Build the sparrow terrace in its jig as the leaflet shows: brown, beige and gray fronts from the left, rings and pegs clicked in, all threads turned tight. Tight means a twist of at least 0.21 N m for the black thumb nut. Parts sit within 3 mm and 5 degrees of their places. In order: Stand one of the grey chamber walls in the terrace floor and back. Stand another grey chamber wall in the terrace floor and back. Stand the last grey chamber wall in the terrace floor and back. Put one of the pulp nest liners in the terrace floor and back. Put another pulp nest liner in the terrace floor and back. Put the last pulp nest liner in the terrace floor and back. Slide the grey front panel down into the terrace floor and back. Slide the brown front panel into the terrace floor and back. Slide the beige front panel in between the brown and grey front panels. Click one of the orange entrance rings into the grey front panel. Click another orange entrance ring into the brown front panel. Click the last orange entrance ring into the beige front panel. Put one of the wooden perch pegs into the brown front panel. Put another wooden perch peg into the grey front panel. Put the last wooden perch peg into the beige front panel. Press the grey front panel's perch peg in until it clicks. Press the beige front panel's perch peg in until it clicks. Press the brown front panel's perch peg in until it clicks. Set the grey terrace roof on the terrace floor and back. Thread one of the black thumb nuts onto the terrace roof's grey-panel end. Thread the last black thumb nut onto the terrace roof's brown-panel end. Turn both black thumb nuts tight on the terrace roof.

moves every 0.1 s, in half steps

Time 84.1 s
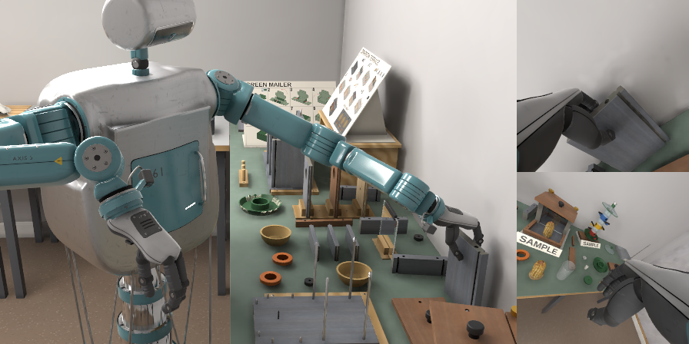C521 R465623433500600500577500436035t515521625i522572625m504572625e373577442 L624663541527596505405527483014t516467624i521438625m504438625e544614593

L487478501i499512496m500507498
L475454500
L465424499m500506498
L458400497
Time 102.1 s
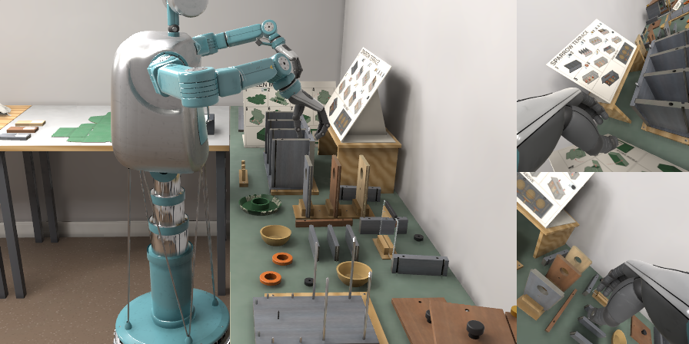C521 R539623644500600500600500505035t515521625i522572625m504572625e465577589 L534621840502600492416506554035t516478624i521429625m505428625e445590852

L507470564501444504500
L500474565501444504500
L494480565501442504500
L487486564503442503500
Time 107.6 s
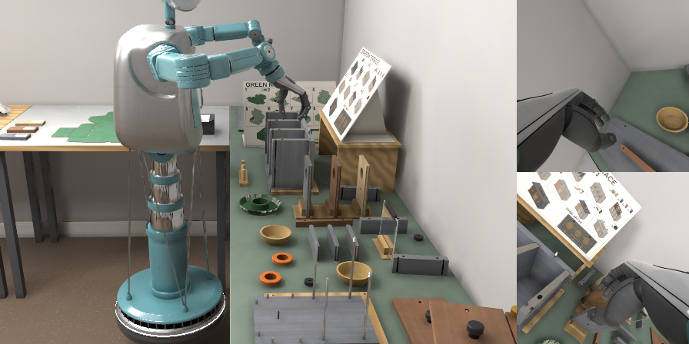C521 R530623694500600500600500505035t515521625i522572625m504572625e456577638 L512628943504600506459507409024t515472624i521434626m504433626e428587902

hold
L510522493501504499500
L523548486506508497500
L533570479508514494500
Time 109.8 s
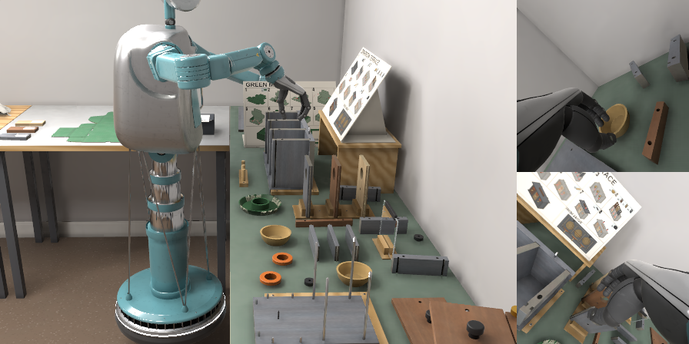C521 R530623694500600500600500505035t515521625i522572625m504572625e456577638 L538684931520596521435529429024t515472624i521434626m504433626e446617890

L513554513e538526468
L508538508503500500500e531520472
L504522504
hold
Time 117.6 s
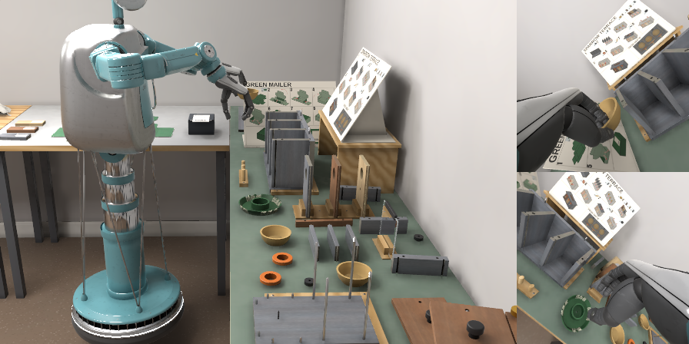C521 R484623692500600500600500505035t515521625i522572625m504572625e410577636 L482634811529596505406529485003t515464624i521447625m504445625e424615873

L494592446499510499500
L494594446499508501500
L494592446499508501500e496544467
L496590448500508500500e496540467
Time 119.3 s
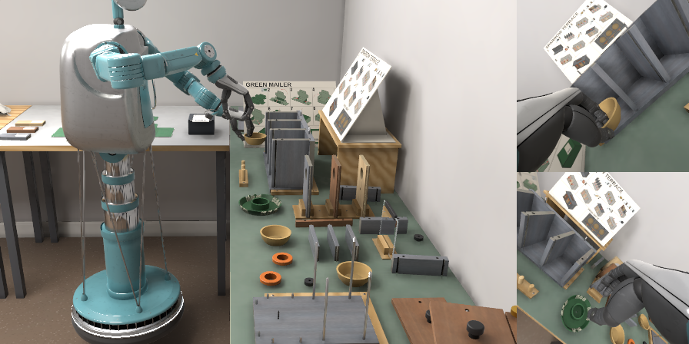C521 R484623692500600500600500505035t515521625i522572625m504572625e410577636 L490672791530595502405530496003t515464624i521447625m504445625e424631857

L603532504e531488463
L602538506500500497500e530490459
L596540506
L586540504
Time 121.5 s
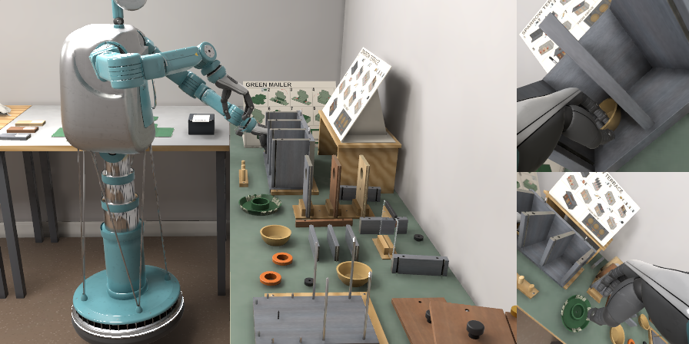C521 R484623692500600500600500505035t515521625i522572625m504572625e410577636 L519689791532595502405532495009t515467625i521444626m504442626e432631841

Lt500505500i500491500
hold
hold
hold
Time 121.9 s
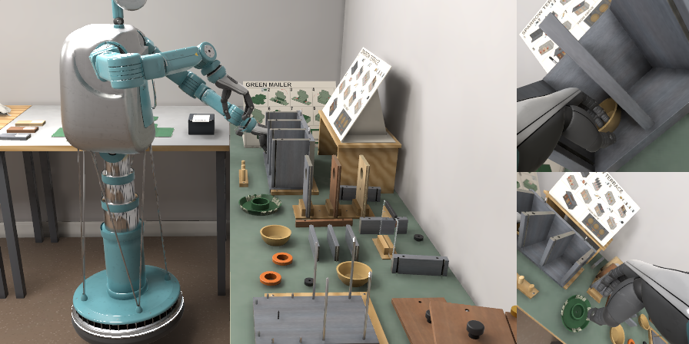C521 R484623692500600500600500505035t515521625i522572625m504572625e410577636 L519689791532595502405532495022t515472625i521435626m504435626e432631841

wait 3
R506514480500504497500t500506500i500495500m500496500 L492474500
R510532459500510494500 L477446500e500486534
R514546438499514493500m500496500 L449436497e493488549
R517554426497518492500t500504499m500499500 L418442494e483496554
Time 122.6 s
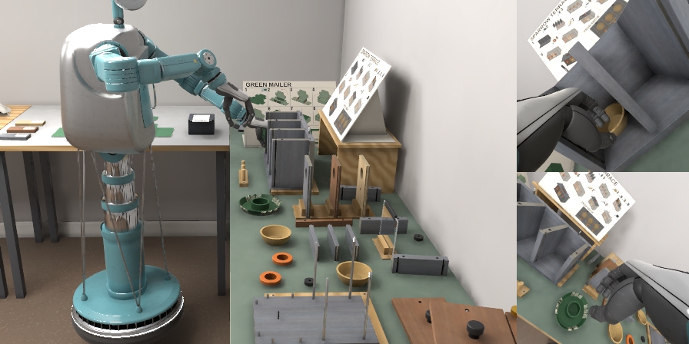C521 R486628684503600500600497499026t515527625i522567625m504568625e407580634 L514680791532595502405532495022t515472625i521435626m504435626e431629847

R520558421497520489500t501509498i499495499m500498500 L404446494e477502551
R521560419497518489500t500499500i500499500 L404444500e477498545
R521560419497518489500t500498500 L417440521500498503500e479488552
R521560419497520489500 L433434544500500508500
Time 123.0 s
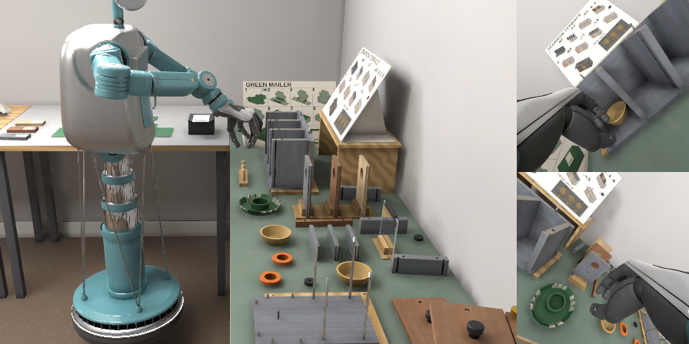C521 R491641667510599497598489486022t515529624i521565625m504566625e401584632 L495667792532595502405532495022t515472625i521435626m504435626e426628858

R520560421497520489500i500501500 L455432568500500514500
R520560421497518489500 L470430581500500514500
R521560419497518489500 L477432588499500516500
R521560419497520489500 L479432589500500517500e470436572
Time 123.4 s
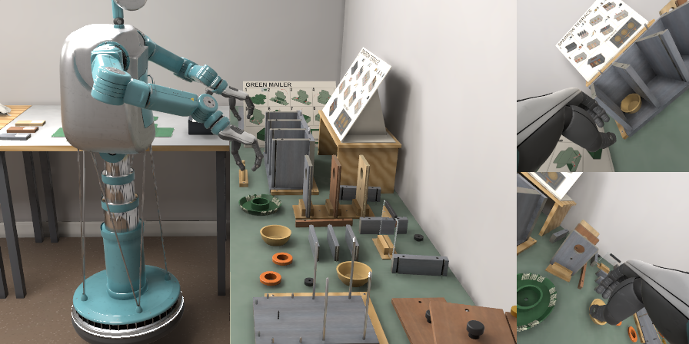C521 R495652652517598494595482474023t515528624i521566625m504566625e401587632 L488655805524597501403524495022t515472625i521435626m504435626e421619873

R521560419497520489500 L479432589500500517500e466432568
R520560421497518489500 L479430586500500514500e460434562
R520558424497518489500 L479430586500500514500
R518558431497516489500 L479430586499500516500
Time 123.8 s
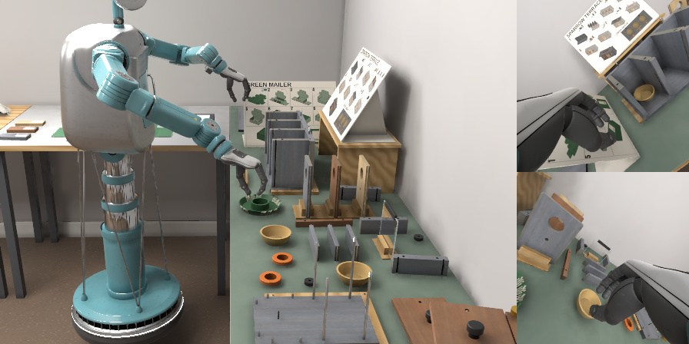C521 R499665635523597489589475462023t515528624i521566625m504566625e405590634 L483641824514599501401514495022t515472625i521435626m504435626e413605886

R513554456497512492500 L479434586499500516500
R506546480 L480438582500500514500
R501526496 L483448568500500511500
R500510500 L487460549500500508500
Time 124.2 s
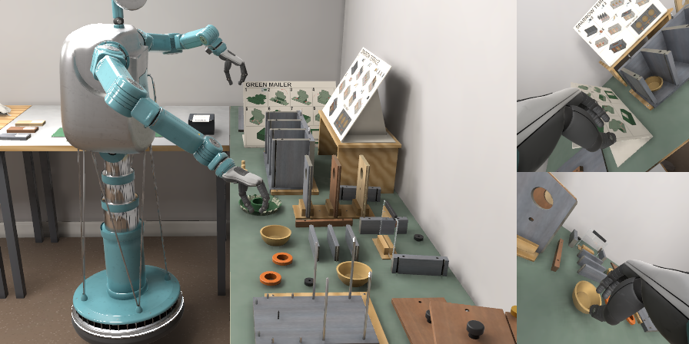C521 R502676627526595487585470456023t515528624i521566625m504566625e409595636 L477626843503600500400503495022t515472625i521435626m504435626e403595894

L493480527500500506500
L499492510
hold
hold
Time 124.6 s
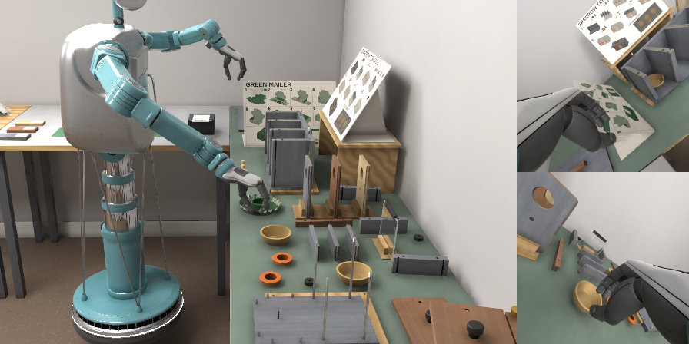C521 R502676627527595486585470456023t515528624i521566625m504566625e409595636 L476623846500600500400500495022t515472625i521435626m504435626e401593895

hold
R507522493
R514544486e532520518
R520560486
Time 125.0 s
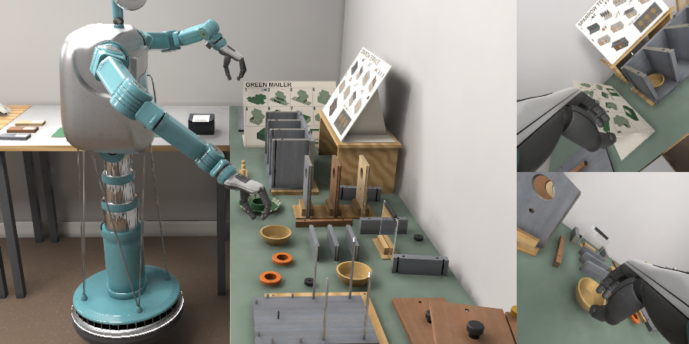C521 R504682625527595486585470456023t515528624i521566625m504566625e412597638 L476623846500600500400500495022t515472625i521435626m504435626e401593895

R520562489
R513556493
R510540493
R506522497499500501500
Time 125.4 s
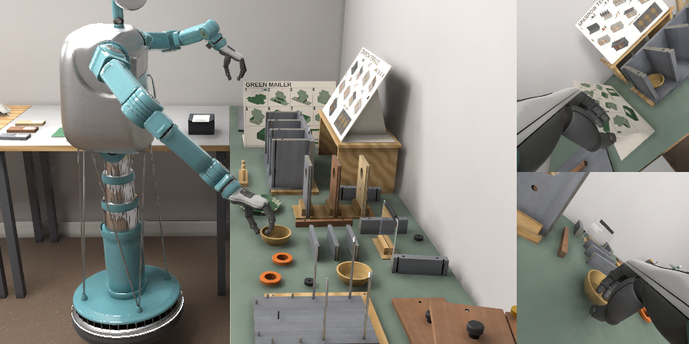C521 R507692624526596487585470456023t515528624i521566625m504566625e418605643 L476623846500600500400500495022t515472625i521435626m504435626e401593895

hold
R500500500
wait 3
Rt500501500i500498500m500498500
Rt500504500i500496500m500496500
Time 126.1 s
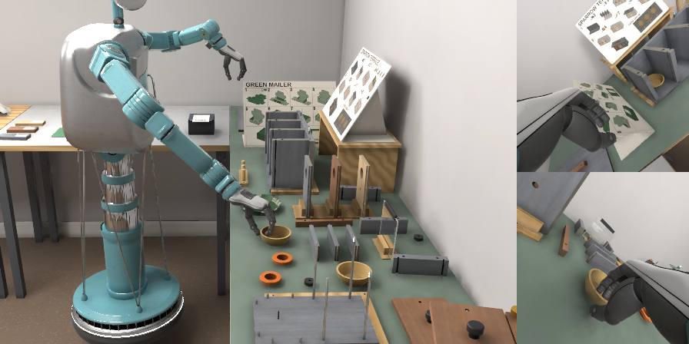C521 R507692624526596486585471456022t515528624i521565625m504565625e419606644 L476623846500600500400500495022t515472625i521435626m504435626e401593895

Ri500496500m500496500
Ri500495500m500496500
Rt500503500i500495500m500496500
Ri500495500m500496500
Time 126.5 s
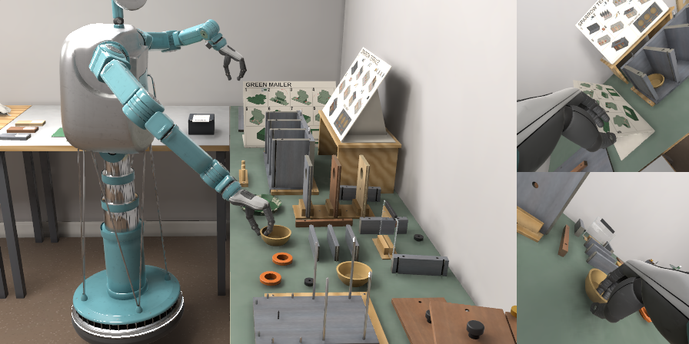C521 R507692624526596486585471456014t515532624i521560625m504561625e419606644 L476623846500600500400500495022t515472625i521435626m504435626e401593895

Rt500503500i500495500m500496500
Rt500503500i500495500m500496500
Rt500503500i500495500m500495500
Rt500503500i500495500m500495500
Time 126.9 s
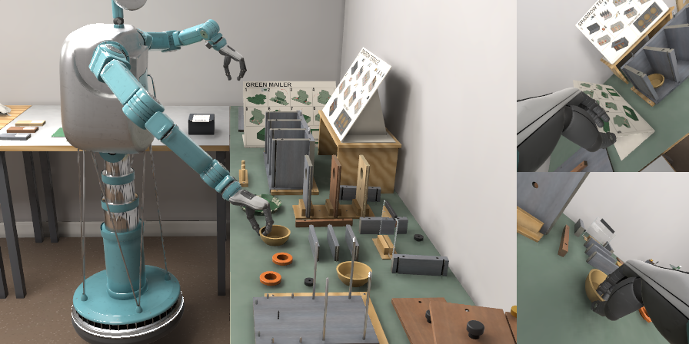C521 R507692624526596486585471456005t515535624i521554626m504555625e419606644 L476623846500600500400500495022t515472625i521435626m504435626e401593895

Rt499500500i500499500m500500499
Rt500505498i499497498m500500499
R500496500t501507498i499497498
R500474500t501507498i500496498m500498499
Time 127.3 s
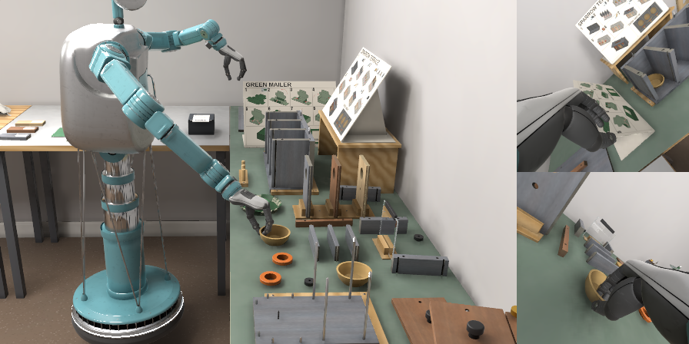C521 R507692624526596486585471456004t515536624i521553625m504556625e419606644 L476623846500600500400500495022t515472625i521435626m504435626e401593895

R500446500
R501418501
R497406508
R486420537500496500500
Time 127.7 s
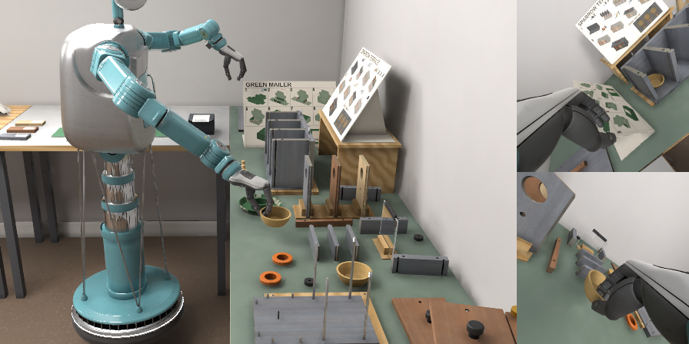C521 R506675625526595486585470456004t515536624i522553625m504556625e414596638 L476623846500600500400500495022t515472625i521435626m504435626e401593895

R474448568500492500500e468464479
R467474589500490500500
R464492598501490501500
R462500600501488501500
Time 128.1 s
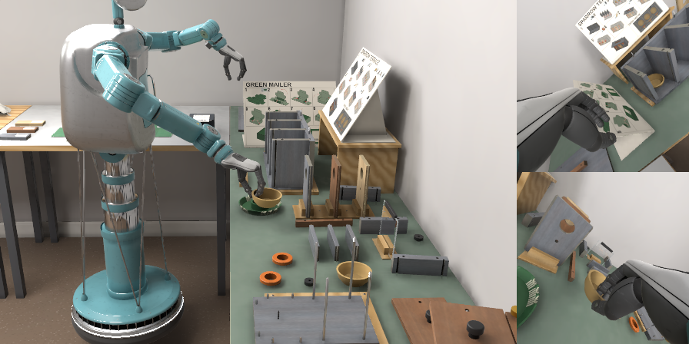C521 R499670644527596488588471463004t515536624i522553625m504556625e408591635 L476623846500600500400500495022t515472625i521435626m504435626e401594895

R462502600501488499500
R463500599501488499500
R464500600501488501500
R463500602501488501500e521504510
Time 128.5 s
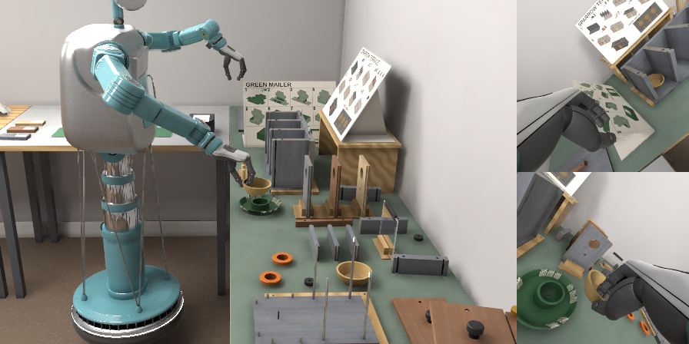C521 R491670665528596491591471470004t515536624i522553625m504556625e408593635 L476623846500600500400500495022t515472625i521435626m504435626e401594895

R463502602500490500500
R466500602500490500500
R467500603500488500500
R473500603500488500500
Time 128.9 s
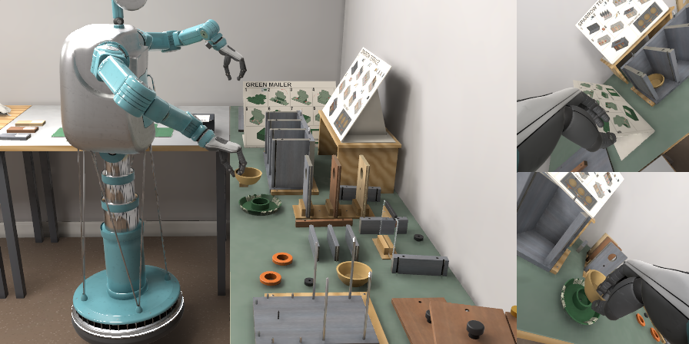C521 R484670687529595493593470478004t515536624i522553625m504556625e415595638 L476623846500600500400500495022t515472625i521435626m504435626e401593895

R480500605500488500500e558518538
R487502606501488501500e565518548
R496500606501488501500e566518555
R497500607500488500500
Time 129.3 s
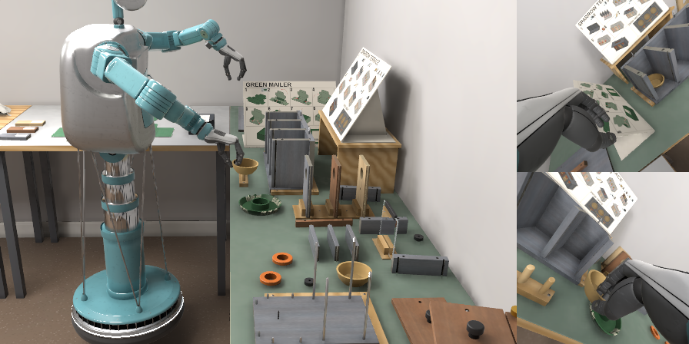C521 R482670709529596496595471485004t515536624i522553625m504556625e428600648 L476623846500600500400500495022t515472625i521435626m504435626e401593895

R500500607500488500500
R500500607500488500500e556524574
R500500607500488500500e554520579
R500500607500488500500e548518582
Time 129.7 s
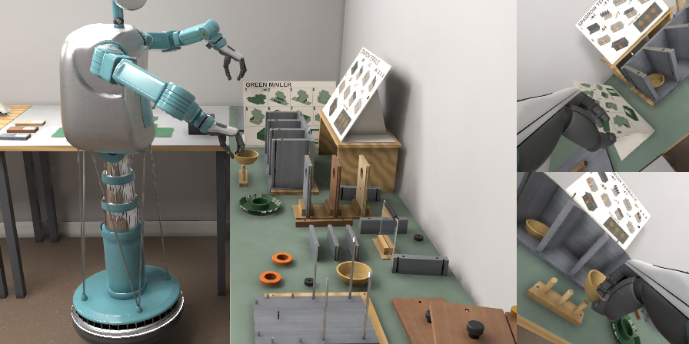C521 R482670732529596498595471494004t515536624i522553625m504556625e440605664 L476623846500600500400500495022t515472625i521435626m504435626e401593895

R498502606500488500500e541520584
R500500605500488500500e534518582
R500500599500488500500e528514579
R500498582500490500500e520510565
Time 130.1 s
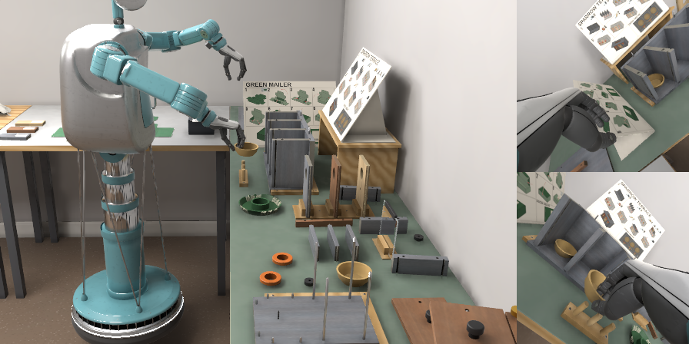C521 R481670754529596500596471502004t515536624i522553625m504556625e447609681 L476623846500600500400500495022t515472625i521435626m504435626e401593895

R500498559503492500500e511506545
R500500531
hold
R500500500500500500500
hold
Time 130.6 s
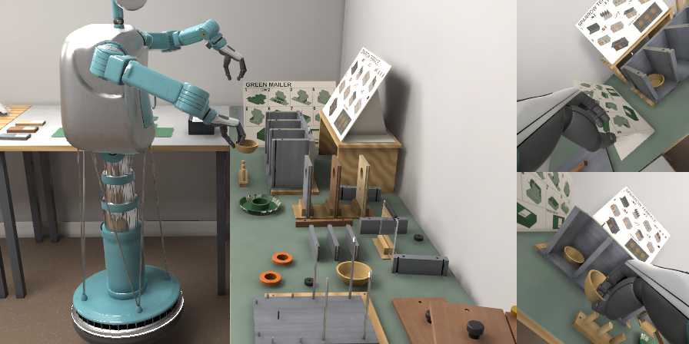C521 R481670760529596502596471504004t515536624i522553625m504556625e449610688 L476623846500600500400500495022t515472625i521435626m504435626e401593895

hold
R527506499500500497500
R557512500499500493500
R581520504499500493500
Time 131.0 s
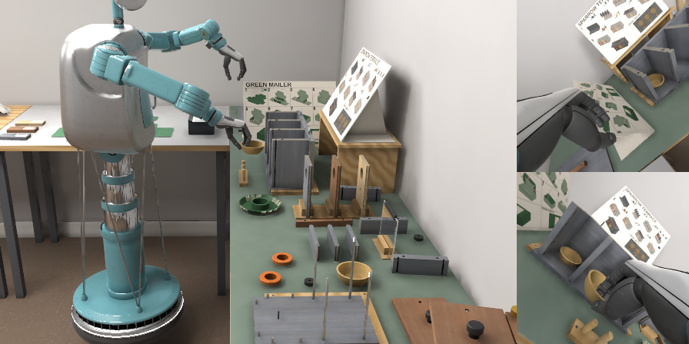C521 R489672760532595501595468504004t515536624i522553625m504556625e449610688 L476623846500600500400500495022t515472625i521435626m504435626e401593895

R595526504499500493500e504500524
R600532504500500494500e506502531
R602536503e504508538
R595540504e500516542
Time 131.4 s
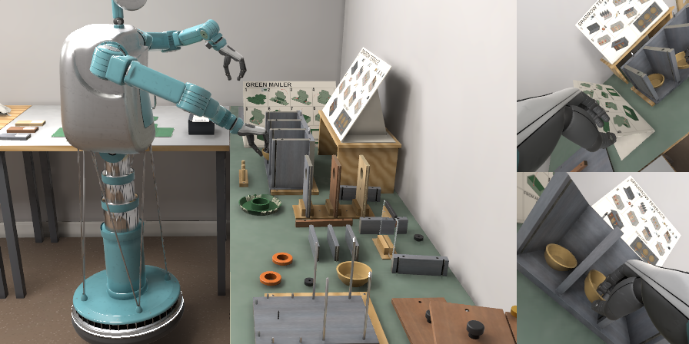C521 R510679760534594500594466504004t515536624i522553625m504556625e450611694 L476623846500600500400500495022t515472625i521435626m504435626e401594895

R585538503e499516547
R557540503
R530538501
R511524500
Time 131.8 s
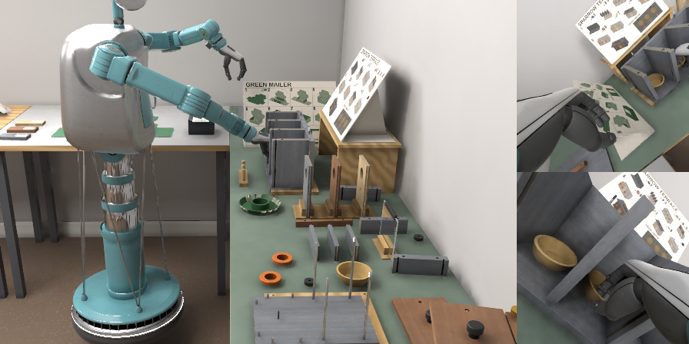C521 R520686761534594501594466504004t515536624i522553625m504556625e449615703 L476623846500600500400500495022t515472625i521435626m504435626e401593895

R503510500
hold
hold
hold
R500504500499500499500
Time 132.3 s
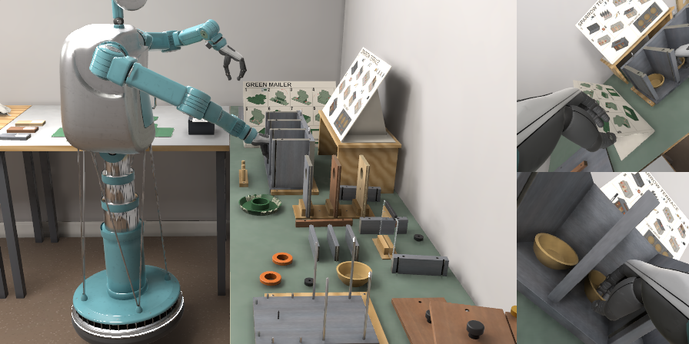C521 R521687761535594501594465504004t515536624i522553625m504556625e448616704 L476623846500600500400500495022t515472625i521435626m504435626e401593895

R500510503499498496500
hold
R499504501500500500500
hold
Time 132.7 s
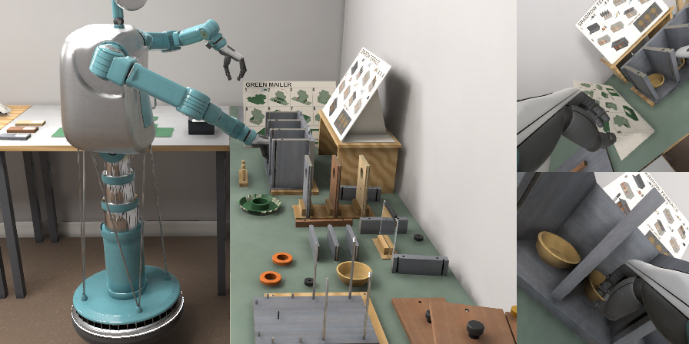C521 R521689761536593500593464505004t515536624i522553625m504556625e448617704 L476623846500600500400500495022t515472625i521435626m504435626e401593895

hold
Rt501504499i499497499m500498500
Rt500501500i500499500m500499500
Rt500499500i500501500m500501500
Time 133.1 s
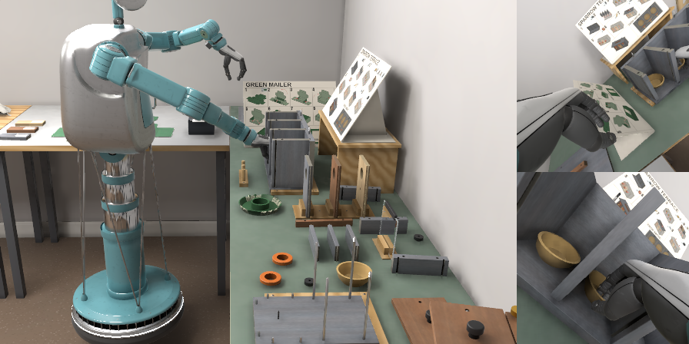C521 R521689761536593500593464505005t515535624i521554626m504556625e448617704 L476623846500600500400500495022t515472625i521435626m504435626e401593895

Rt500499500i500501500m500502500
Rt500498500i500502500m500503500
Rt500498500i500503500m500503500
Rt500494500i500507500m500506500
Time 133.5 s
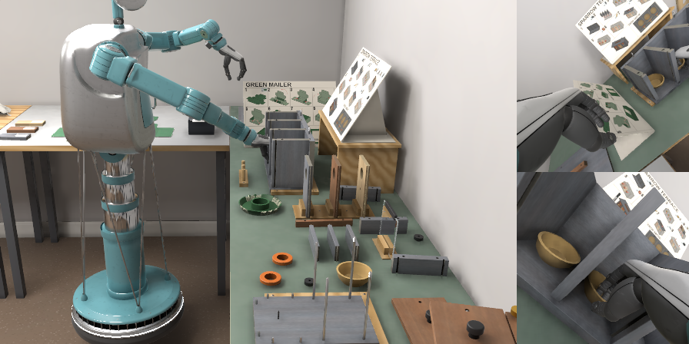C521 R521689761536593500593464505010t515533624i522557625m504559625e448617704 L476623846500600500400500495022t515472625i521435626m504435626e401593895

Ri500509500m500507500
hold
hold
hold
hold
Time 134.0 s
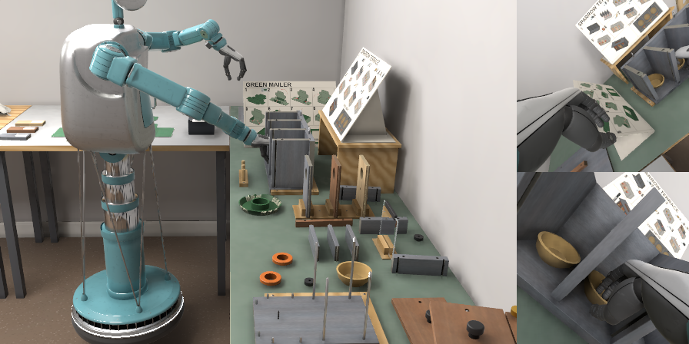C521 R521689761536593500593464505022t515528624i522565625m504565625e448617704 L476623846500600500400500495022t515472625i521435626m504435626e401593895

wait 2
R492472500t500499500i500501500m500501500
R479446499
R449436497e513462451
R419442496e509466449
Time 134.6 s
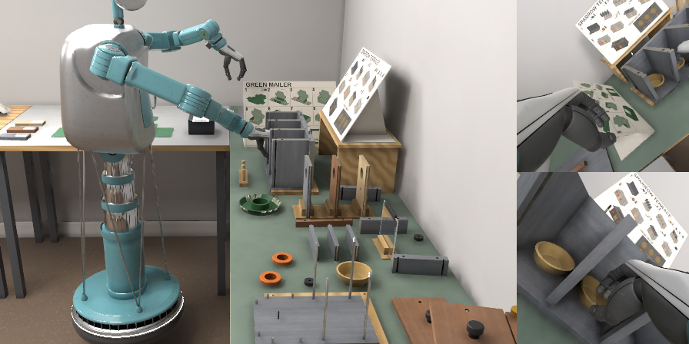C521 R516680761536593501593464505023t515528624i522566625m504566625e450612698 L476623846500600500400500495022t515472625i521435626m504435626e401594895

R404446494e503474452
R404448489e499480456
R421460460500506500500e494484446
R445472428501512501500e487486434
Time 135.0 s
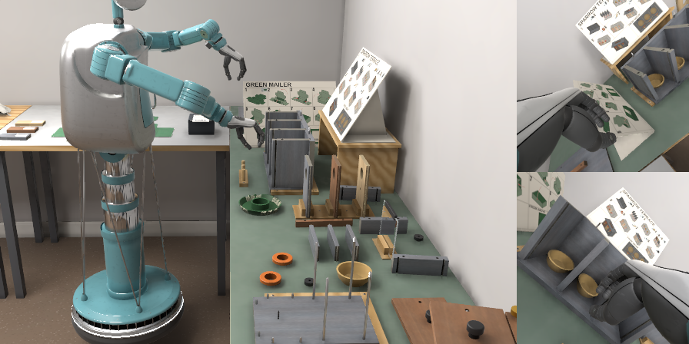C521 R497669757536593500593464504024t515528624i522566625m504566625e450608687 L476623847500600500400500495022t515472625i521435626m504435626e401593895

R469488404500514503500e479488422
R487496391500516503500e472486418
R495500387500518503500e468486419
R497500387500518503500e463484421
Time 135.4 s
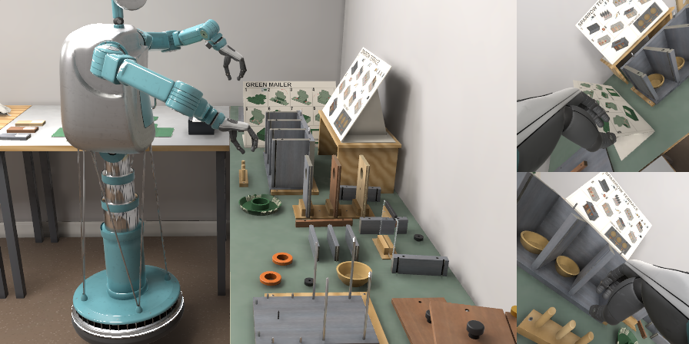C521 R492667735535594497593465493024t515528624i522566625m504566625e444605670 L476623846500600500400500495022t515472625i521435626m504435626e401593895

R496502388500516503500e458484424
R496500388500516500500e452482426
R497500387500518500500e449480432
R500500387501518501500e446480438
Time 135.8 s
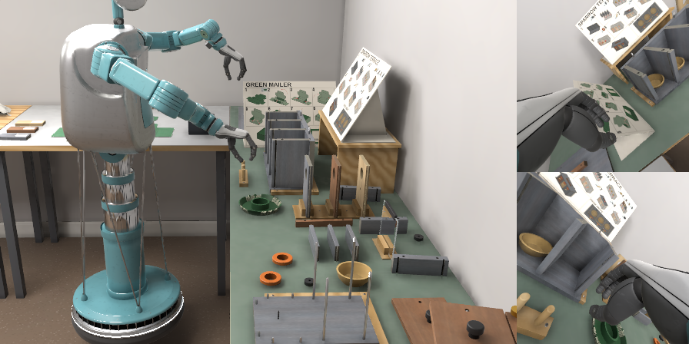C521 R492667712533594493592466481024t515528624i522566625m504566625e434601655 L476623846500600500400500495022t515472625i521435626m504435626e401593895

R504502388500516503500e446480443 L500502500
R511502390500516503500e448482450
R520504390499516501500e455484460
R527504391500518500500e460486469
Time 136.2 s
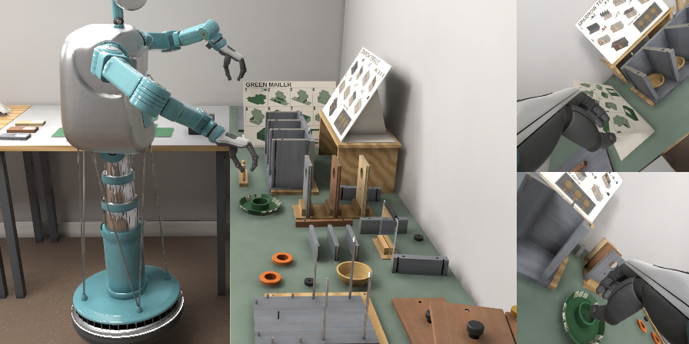C521 R494668688531595490590467470024t515528624i522566625m504566625e423597644 L476623846500600500400500495022t515472625i521435626m504435626e401594895

R533504391501518501500e468486476
R537504393501516501500e477486483
R538504394500516500500
R537504395500516500500
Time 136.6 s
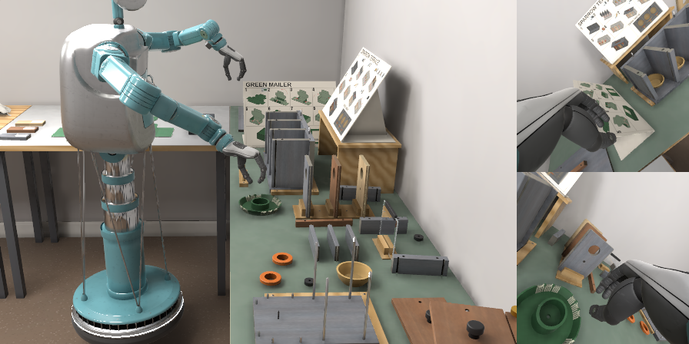C521 R501669665529595487586468459024t515528624i522566625m504566625e418594640 L476623846500600500400500495022t515472625i521435626m504435626e401594895

R537504395501516501500
R537504395501516501500
R537504395499516501500
R534504401499514501500e514498509
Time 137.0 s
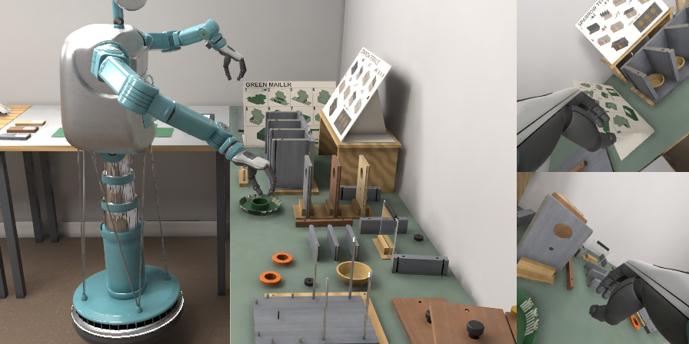C521 R509670643526595484581470449024t515528624i522566625m504566625e417595640 L476623846500600500400500495022t515472625i521435626m504435626e401594895

R530504419500512500500e520498511
R523500441500510500500
R511500469
hold
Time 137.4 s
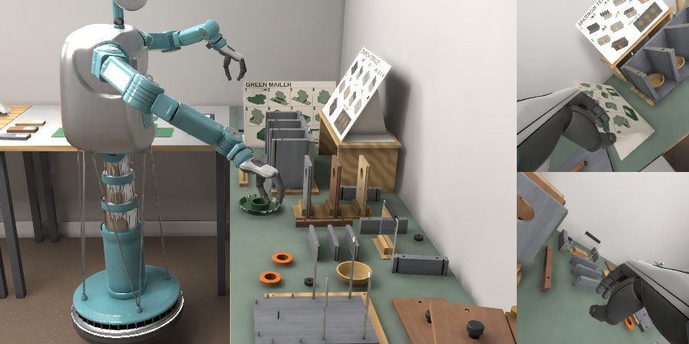C521 R514670630524595483577470444024t515528624i522566625m504566625e420595642 L476623846500600500400500495022t515472625i521435626m504435626e401594895

hold
hold
R500502500
hold
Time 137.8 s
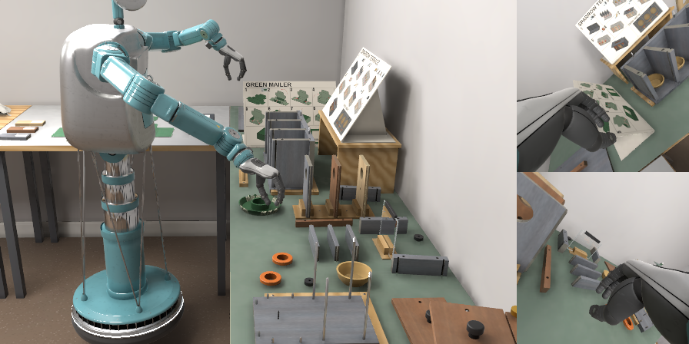C521 R514670630524595482577470444024t515528624i522566625m504566625e420595642 L476623846500600500400500495022t515472625i521435626m504435626e401594895

B501494502
B502484504
B504473507
B505463510
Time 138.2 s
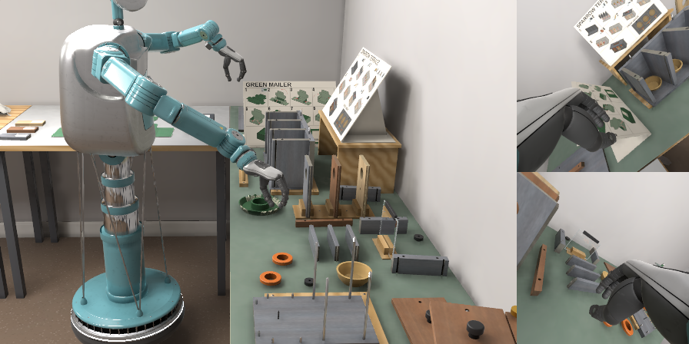C521 R517670624525595483578470445024t515528624i522566625m504566625e423595636 L477623840500600500400500494022t515472625i521435626m504435626e401594889

B506454512
B507446514
B508441516
B508438517
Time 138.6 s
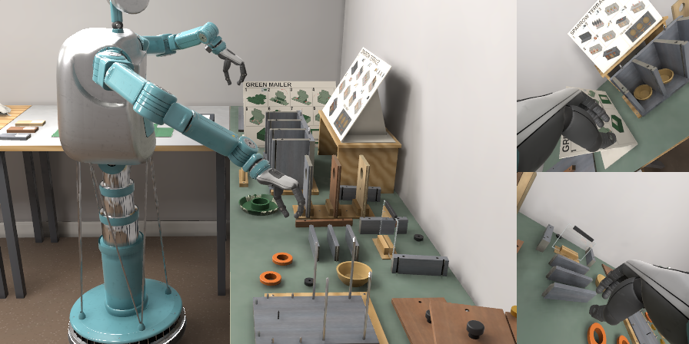C521 R528670606525595484581470449024t515528624i522566625m504566625e433595616 L478623821500600500401500489022t515472625i521435626m504435626e400594868

B508436517
B508436517
B508439516
R500500500 B508444515
